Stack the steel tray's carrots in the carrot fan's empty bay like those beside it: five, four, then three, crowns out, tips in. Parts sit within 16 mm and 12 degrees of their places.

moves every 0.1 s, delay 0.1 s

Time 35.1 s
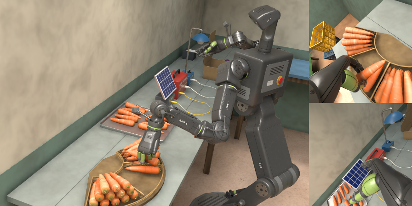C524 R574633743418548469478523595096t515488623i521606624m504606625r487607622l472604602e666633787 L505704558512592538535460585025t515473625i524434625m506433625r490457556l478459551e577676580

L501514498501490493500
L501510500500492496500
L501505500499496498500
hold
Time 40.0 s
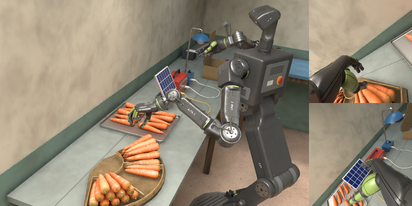C524 R574633743418548469478523595096t515488623i521606624m504606625r487607622l472604602e665633787 L491690614470595494594528482034t515478625i524429626m506429626r490460566l478461560e590677578

L494499528497519499500
L494499528498519499500
L494499528499519499500
L495499528500519498500
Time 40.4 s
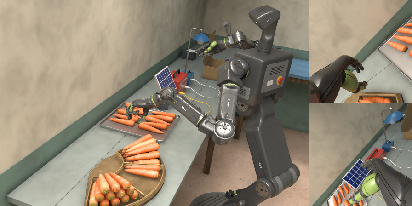C524 R574633743418548469478523595096t515488623i521606624m504606625r487607622l472604602e665633787 L488690626470595498586526456034t515478625i524429626m506429626r490460566l478461560e582671575

L494500527500519498500
L494500527501518498500
L494500526502518497500
L494500526502519497500
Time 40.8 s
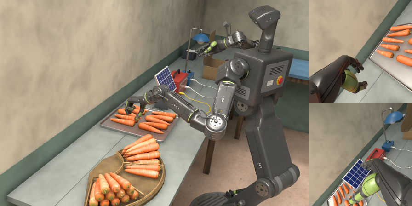C524 R574633743418548469478523595096t515488623i521606624m504606625r487607622l472604602e665633787 L485691637473596505573524436034t515478625i524429626m506429626r490460566l478461560e574666574

L494500526502519498500
L494500527503519498500
L495501527503518497500
L495501526503518498500
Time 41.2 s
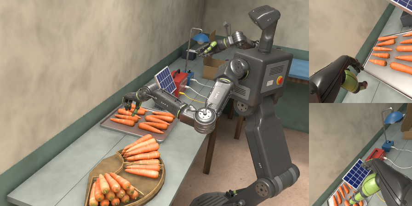C524 R574633743418548469478523595096t515488623i521606624m504606625r487607622l472604602e666633787 L482692650481597516551524417034t515478625i524429626m506429626r490460566l478461560e559659577

L494501526504519499500
L494502526504519499500
L495504525504518499500
L495507525504518500500
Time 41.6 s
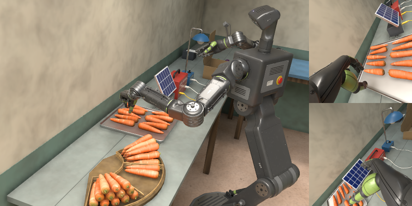C524 R574633743418548469478523595096t515488623i521606624m504606625r487607622l472604602e666633787 L478693662489596525527527408034t515478625i524429626m506429626r490460566l478461560e547657584

L495510524504519501500
L495513522503519501500
L496518519503519502500
L497521515503518503500
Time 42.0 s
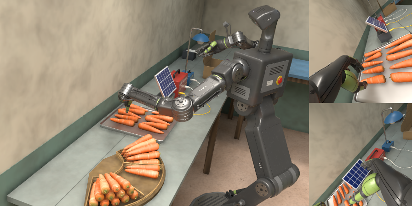C524 R574633743418548469478523595096t515488623i521606624m504606625r487607622l472604602e666633787 L476698672496595532501532405034t515478625i524429626m506429626r490460566l478461560e538660597

L499522511503517503500
L500520507502515504500
L501517503501512504500
L501513501500509503500
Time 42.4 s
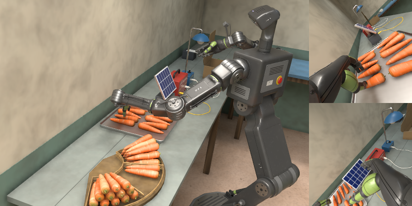C524 R574633743418548469478523595096t515488623i521606624m504606625r487607622l472604602e666633787 L475707676499593536479535409034t515478625i524429626m506429626r490460566l478461560e534665608

L502506500500505502500
hold
hold
L501498499
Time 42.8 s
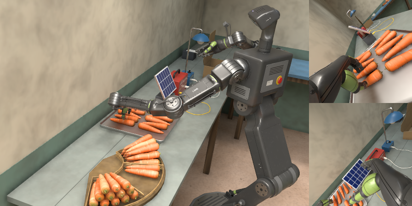C524 R574633743418548469478523595096t515488623i521606624m504606625r487607622l472604602e666633787 L475711677499593536470534411034t515478625i524429626m506429626r490460566l478461560e533666612

hold
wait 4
L502498499
hold
hold
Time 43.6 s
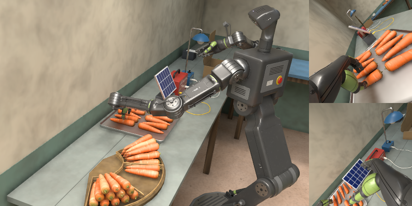C524 R574633743418548469478523595096t515488623i521606624m504606625r487607622l472604602e666633787 L475711676499593536470534411034t515478625i524429626m506429626r490460566l478461560e533666612

hold
L502508502500500498500
L502518503500500497500
L503521503
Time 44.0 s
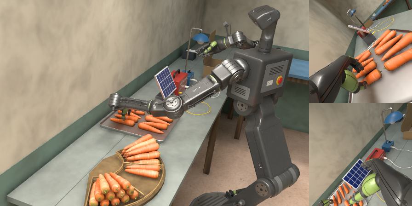C524 R574633743418548469478523595096t515488623i521606624m504606625r487607622l472604602e666633787 L475714677501593536471535411034t515478625i524429626m506429626r490460566l478461560e533666613

L502518503500500499500
L502515502
L502511502
L502505501
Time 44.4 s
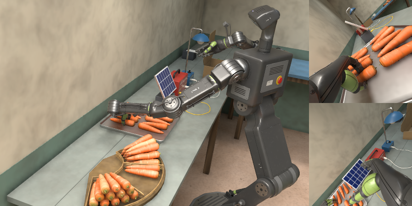C524 R574633743418548469478523595096t515488623i521606624m504606625r487607622l472604602e666633787 L475722678503593536471535411034t515478625i524429626m506429626r490460566l478461560e533669619

hold
L502500500
Lt500494500i500506500m500506500
hold
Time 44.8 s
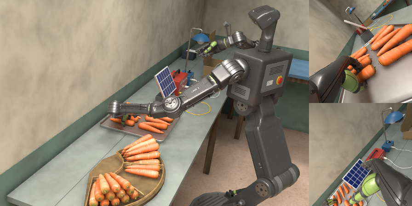C524 R574633743418548469478523595096t515488623i521606624m504606625r487607622l472604602e665633787 L475723678502593536471535411032t515477625i524430626m506430626r490460566l478461560e533669620

Lt500494500i500506500m500506500
Lt500496499i499503499m500502499
Lt501491497i499505498m500504498r500500499l501500499
Lt501485496i499508498m500506497r500500497l501500497
L501496500t502484496i499509498m500507497
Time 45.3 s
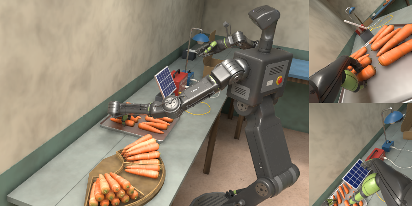C524 R574633743418548469478523595096t515488623i521606624m504606625r487607622l472604602e665633787 L475723678503593536471535411027t515475624i524432626m506434626r490460565l479461559e533669620

L501484499r500500497l501500497
L501469497r500500497l501500497
L501457491499501501500
L502452483498501502500r500500497l500500498e498479470
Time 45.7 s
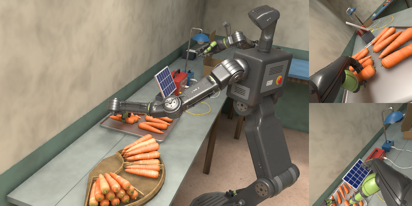C524 R574633743418548469478524595096t515488623i521606624m504606625r487607622l472604602e666633787 L475715677503593535471535411026t515474624i524432626m507434625r490460561l479461555e533666614

L502456471497500503500r500500497l500500498
L502465459496501504500
L502477451496501504500r499499498l500499498
L502487448496501504500
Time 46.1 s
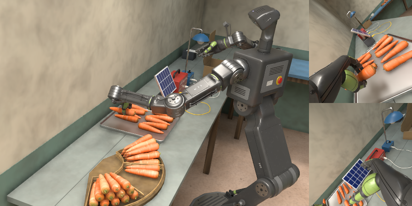C524 R574633743418548469478523595096t515488623i521606624m504606625r487607622l472604602e666633787 L475698663498595531468528409026t515474624i524432626m507434625r491460558l479461553e535656598

L502492446495501505500
L503494446494501506500r500499499l500499499
L503495446492501506500
L503496446491501506500
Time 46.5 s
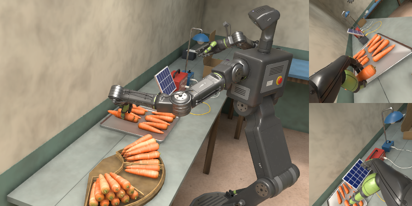C524 R574633743418548469478523595096t515488623i521606624m504606625r487607622l472604602e666633787 L476696640491597523466519408026t515474624i524432626m507434625r490459557l478459552e541649586

L504497446491502507500t501484496r500499499l500499499
L505498446490502507500
L507498445489501507500
L508498445488501506500
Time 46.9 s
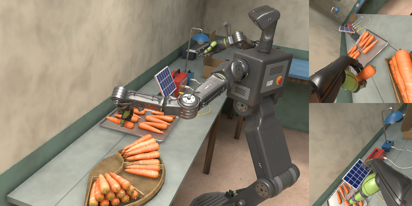C524 R574633743418548469478523595096t515488623i521606624m504606625r487607622l472604602e666633787 L477695619482598512463505407026t515474624i524432626m507434625r490458556l478458551e546650582

L511500446488502506500e517499486
L513501446488502506500e517500486
L515502446488502504500e518500487
L516502446488502503500e516499488
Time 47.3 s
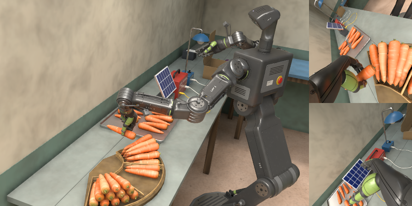C524 R574633743418548469478523595096t515488623i521606624m504606625r487607622l472604602e666633787 L481695596474596496461486409026t515474624i524432626m507434625r490458556l478458551e554650576

L517503447490503501500e513496490
L517503447492504499500e509494493
L517503446495505497500e502491496
L517503447497505496500e496489498
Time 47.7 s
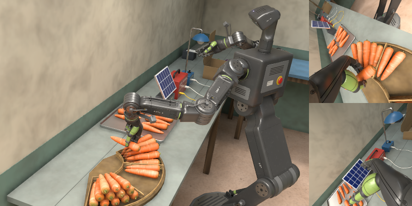C524 R574633743418548469478523595096t515488623i521606624m504606625r487607622l472604602e666633787 L488696570472594483456472415026t515474624i524432626m507434625r490458556l478458551e560648571

L516506447499507495500e489484503
L516510448499508496500
L515515457496508500500
L513521467494507503500
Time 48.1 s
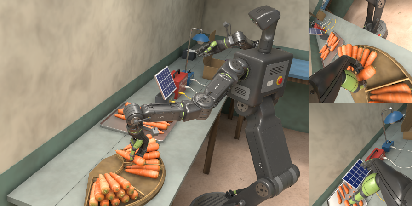C524 R574633743418548469478523595096t515488623i521606624m504606625r487607622l472604602e666633787 L494699550475596485447474419026t515474624i524432626m507434625r490458556l478458551e556643572

L510524479495505502500
L506522490497502501500
L502512498
hold
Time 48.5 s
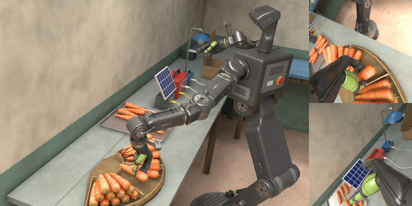C524 R575633743418548469478523595096t515488623i521606624m504606625r487607622l472604602e666633787 L498710540471594481442467425026t515474624i524432626m507434625r490458556l478458551e555645573

hold
hold
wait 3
L501499501
L501499502m499505499r500499500
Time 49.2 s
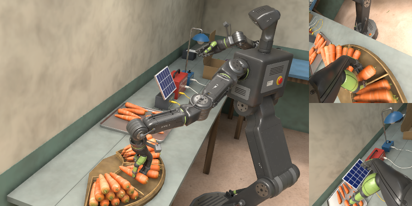C524 R574633743418548469478523595096t515488623i521606624m504606625r487607622l472604602e666633787 L498710540471594481443467425026t515474624i524432626m507434625r490458556l478458551e555645573

hold
hold
hold
L503506501497500503500
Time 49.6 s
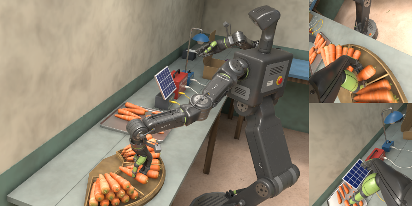C524 R574633743418548469478523595096t515488623i521606624m504606625r487607622l472604602e666633787 L498711540471594481443467425026t515474624i524432626m506433626r490457556l478458551e555645573

L504514501494499505500
L504517500495499504500
L502515500498500503500
L501513500499500502500
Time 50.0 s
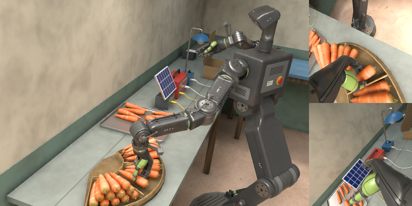C524 R575633743418548469478523595096t515488623i521606624m504606625r487607622l472604602e666633787 L499717540467591474445459427026t515474624i524432626m506433626r490457556l478458551e562650571

L500510500t501489497i499507498m500505498
L501505501t500496499i500502499m500502499
L501500501t500501500i500499500m500499500
Lt500502500i500497500m500497500
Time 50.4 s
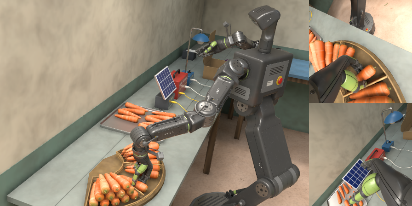C524 R574633743418548469478523595096t515488623i521606624m504606625r487607622l472604602e666633787 L498721540466590474446458427027t515474624i524432626m506433626r490457556l478458551e561652571

hold
hold
L501498501t500501500
L502492501
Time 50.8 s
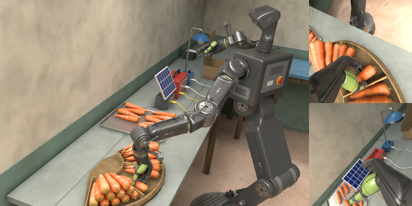C524 R575633743418548469478523595096t515488623i521606624m504606625r487607622l472604602e666633787 L498720540466590474446458427030t514476624i524430625m506431626r490457556l478458551e561651571

L503485502
L502477503501500500500i500501500m500499500r500501502l500501501
L501469505502500499500t500502500i500499500m500498500r500503503l501502505e503494498
L498463514504499498500r500502506l500501504
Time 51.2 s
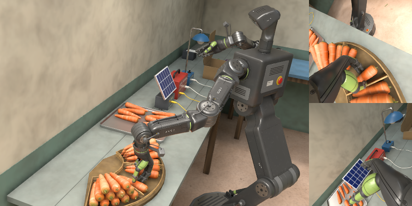C524 R574633743418548469478523595096t515488623i521606624m504606625r487607622l472604602e666633787 L499713540466591475446459427032t514476624i524429625m506430626r490458557l478459551e564649569

L494462525507498498500t501501500i500499500r500501504l501502504
L491468536508498498500l500501504
L489478544509498498500r500500502l501501504
L488487549510498499500r500500502
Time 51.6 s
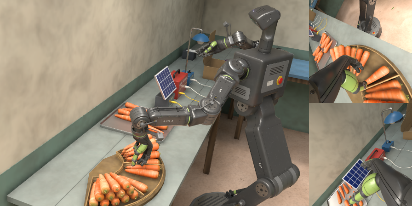C524 R574633743418548469478523595096t515488623i521606624m504606625r487607622l472604602e666633787 L496700550468593482446467423034t515478624i524428626m506429626r490460562l479461556e563648569

L488492551510498500500r500500502
L489496551509499500500r500500502l500500501
L488497551509499500500i500501500r500500502e492507508
L488496552509498500500r500500502
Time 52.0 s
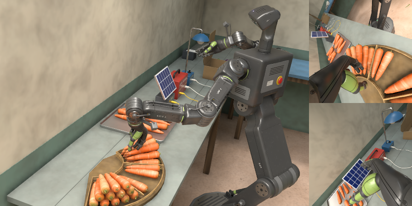C524 R574633743418548469478523595096t515488623i521606624m504606625r487607622l472604602e666633787 L490697574470595495448479417034t515478624i524428626m506429626r490460564l479461559e559652573

L489496552508498501500
L489497551507498501500
L490498551507498500500
L491498552507498500500e490504509
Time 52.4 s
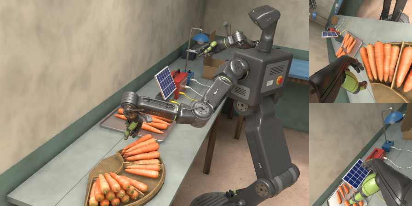C524 R574633743418548469478523595096t515488623i521606624m504606625r487607622l472604602e666633787 L484695597469595505450488414034t515478624i524429625m506429626r490460566l479461560e555656577

L493498552506498500500e491503508
L495498552506498499500e490502509
L497499552506497498500
L499500553505497497500
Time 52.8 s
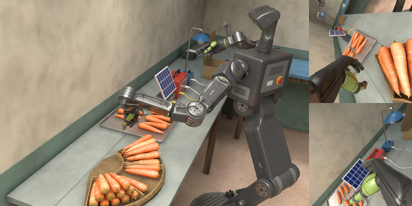C524 R574633743418548469478523595096t515488623i521606624m504606625r487607622l472604602e666633787 L480695619471595512453496412034t515478624i524429625m506429626r490460566l479461560e551656581

L500501553505498496500
L501501552505498496500
L501502552505498495500
L501502553505498494500
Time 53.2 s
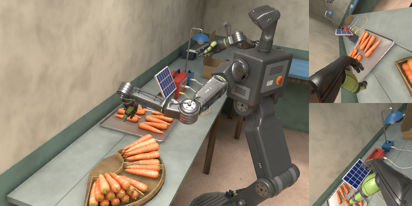C524 R574633743418548469478523595096t515488623i521606624m504606625r487607622l472604602e666633787 L479696642476596517456505410034t515478624i524429625m506429626r490460566l479461560e544656587

L501502552505498493500
L501502552506498493500
L501503552506498493500
L501506552506498492500
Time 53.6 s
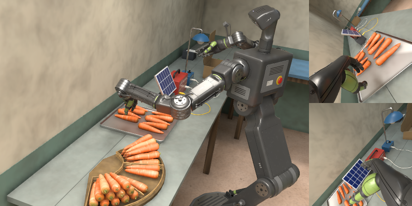C524 R574633743418548469478523595096t515488623i521606624m504606625r487607622l472604602e666633787 L479697665486596524460516410034t515478624i524429625m506429626r490460566l479461560e536658598

L501510550507498492500
L502518543507498494500
L502524532506498495500
L502524518505499496500
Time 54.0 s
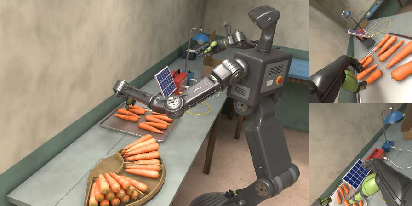C524 R574633743418548469478524595096t515488623i521606624m504606625r487607622l472604602e665633787 L479702683495595531464527411034t515478624i524429625m506429626r490460566l479461560e533665610

L501521507503499498500
L501512502502499499500
hold
hold
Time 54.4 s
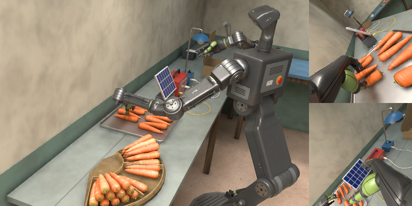C524 R574633743418548469478523595096t515488623i521606624m504606625r487607622l472604602e665633787 L479711689499593536467534412034t515478624i524429625m506429626r490460566l479461560e534670617

L502499499
hold
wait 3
L501497499
hold
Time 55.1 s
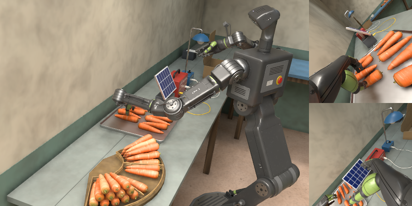C524 R574633743418548469478523595096t515488623i521606624m504606625r487607622l472604602e665633787 L479711689499593536467534412034t515478624i524429625m506429626r490460566l479461560e534670617

L501498499
hold
hold
hold
L502509501
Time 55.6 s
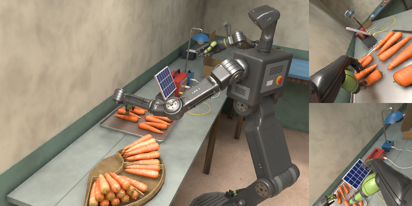C524 R574633743418548469478523595096t515488623i521606624m504606625r487607622l472604602e665633787 L479711688499593536467534412034t515478624i524429625m506429626r490460566l479461560e534670617

L502519503499499500500
L502522504
L502518503500499501500
L502515503
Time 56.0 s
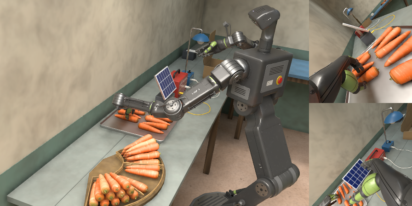C524 R574633743418548469478523595096t515488623i521606624m504606625r487607622l472604602e665633787 L479718690499593536467533412034t515478624i524429625m506429626r490460566l479461560e535672619

L502512502
L502506501
hold
L501500500t500496500i500506500m500506499
